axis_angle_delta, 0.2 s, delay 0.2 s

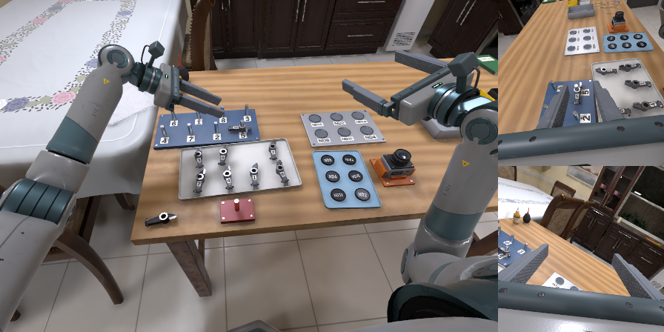R 543 -448 266, 98 6 -19, 11 -95 28, 128. L 706 -112 130, -9 -83 -55, -99 11 0, 48. Camera 129 -25 557, 61 -19 -77, -30 -95 0

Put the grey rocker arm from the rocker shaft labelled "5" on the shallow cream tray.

right position: 0.0 0.0 0.0; rotation: -0.34 -0.70 0.63 0.1
left position: 2.1 -4.7 -2.3; rotation: 1.00 -0.05 -0.08 4.5
